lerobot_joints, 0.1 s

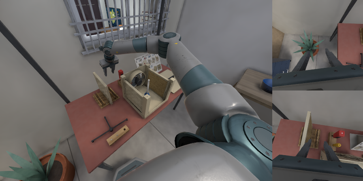R joints 97 27 -104 80 -99 63 45, 802 -138 321, 40 9 -91, 21 -98 0, 56. L joints 108 89 -99 137 -107 88 72, 460 485 373, 38 18 -91, 42 -91 0, 69. Torso joints 768. Base. Camera 124 -37 776, 61 -33 -72, -47 -88 0
{"right_j1.pos": 97.1, "right_j2.pos": 26.7, "right_j3.pos": -103.7, "right_j4.pos": 80.2, "right_j5.pos": -99.4, "right_j6.pos": 62.7, "right_j7.pos": 45.4, "right_grip.pos": 44, "left_j1.pos": 107.7, "left_j2.pos": 88.7, "left_j3.pos": -99.2, "left_j4.pos": 136.7, "left_j5.pos": -107.5, "left_j6.pos": 87.9, "left_j7.pos": 72.4, "left_grip.pos": 54, "t1.pos": 767.9, "forward.pos": 0.0, "left.pos": 0.0, "turn_left.pos": 0.0}

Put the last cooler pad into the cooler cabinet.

{"right_j1.pos": 93.8, "right_j2.pos": 17.4, "right_j3.pos": -103.3, "right_j4.pos": 70.7, "right_j5.pos": -100.7, "right_j6.pos": 61.4, "right_j7.pos": 46.0, "right_grip.pos": 44, "left_j1.pos": 107.7, "left_j2.pos": 88.8, "left_j3.pos": -99.2, "left_j4.pos": 136.7, "left_j5.pos": -107.4, "left_j6.pos": 87.8, "left_j7.pos": 72.3, "left_grip.pos": 54, "t1.pos": 767.9, "forward.pos": -0.1, "left.pos": -0.2, "turn_left.pos": 0.0}
